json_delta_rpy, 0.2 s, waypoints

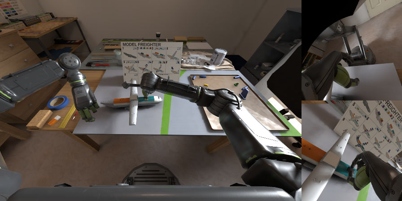R 518 28 75, -3 1 -100, 100 4 -3, 3, tips 18 33 107, 19 58 108, 6 45 63, -11 42 56, -22 42 51. L 364 286 135, -1 1 -100, 90 43 0, 55, tips 15 -11 124, 23 -82 125, 6 -82 125, -10 -41 66, -22 -39 60. Base. Head 0 49. Camera 100 2 534, 65 0 -76, 0 -100 0

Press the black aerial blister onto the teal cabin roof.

{"right": {"position": {"x": 0.8, "y": -1.1, "z": -2.1}, "grip": 0.00, "thumb": {"thumb_x": 0.4, "thumb_y": 6.0, "thumb_z": -2.5}, "index": {"index_x": 0.9, "index_y": -6.7, "index_z": -3.4}, "middle": {"middle_x": 0.0, "middle_y": 0.0, "middle_z": -0.1}, "ring": {"ring_x": -0.2, "ring_y": 0.2, "ring_z": -0.3}, "little": {"little_x": 0.4, "little_y": 0.0, "little_z": 0.1}}, "left": {"position": {"x": 0.0, "y": -0.1, "z": 0.0}, "rotation": {"roll": 0.1, "pitch": 0.1, "yaw": 0.0}, "thumb": {"thumb_x": 0.1, "thumb_y": 0.8, "thumb_z": 0.0}, "index": {"index_x": 0.0, "index_y": 0.2, "index_z": 0.0}, "middle": {"middle_x": 0.0, "middle_y": -0.8, "middle_z": 0.0}, "ring": {"ring_x": 0.0, "ring_y": 0.0, "ring_z": 0.1}, "little": {"little_x": 0.6, "little_y": -0.1, "little_z": -0.8}}, "base": {"forward": 0.1, "left": 0.0, "turn_left": 0.0}}
